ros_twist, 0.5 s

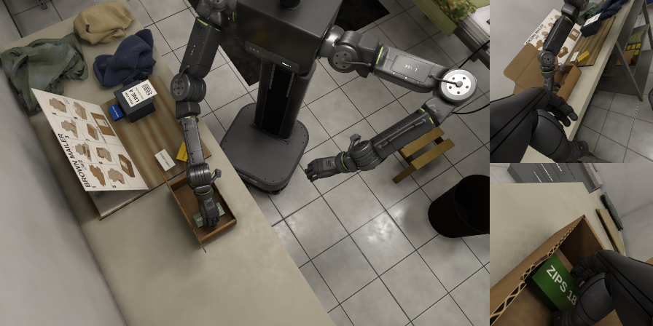R 617 28 844, 20 -13 -97, 51 86 0, 45, tips 13 9 104, 17 67 105, 3 67 105, -11 66 102, -23 64 92. L 351 301 1036, 0 -1 -100, -47 88 0, 30, tips 13 -18 104, 18 -61 106, 3 -61 105, -10 -61 102, -23 -63 92. Base. Camera 840 242 2189, -32 -14 -94, -47 88 3

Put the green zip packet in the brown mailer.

right_twist: {linear: {x: 0.001, y: -0.001, z: -0.005}, angular: {x: 0.00, y: 0.00, z: 0.00}}
right_gripper: {position: 0.057}
right_thumb: {thumb_x: 0.000, thumb_y: -0.039, thumb_z: 0.002}
right_index: {index_x: 0.000, index_y: 0.028, index_z: 0.001}
right_middle: {middle_x: 0.000, middle_y: 0.020, middle_z: 0.001}
right_ring: {ring_x: -0.001, ring_y: 0.023, ring_z: 0.001}
right_little: {little_x: 0.000, little_y: 0.016, little_z: 0.000}
left_twist: {linear: {x: 0.000, y: 0.000, z: 0.000}, angular: {x: 0.00, y: 0.00, z: 0.00}}
left_gripper: {position: 0.030}
left_thumb: {thumb_x: 0.000, thumb_y: 0.000, thumb_z: 0.000}
left_index: {index_x: 0.000, index_y: 0.000, index_z: 0.000}
left_middle: {middle_x: 0.000, middle_y: 0.000, middle_z: 0.000}
left_ring: {ring_x: 0.000, ring_y: 0.000, ring_z: 0.000}
left_little: {little_x: 0.000, little_y: 0.000, little_z: 0.000}
cmd_vel: {linear: {x: 0.000, y: 0.000}, angular: {z: 0.000}}
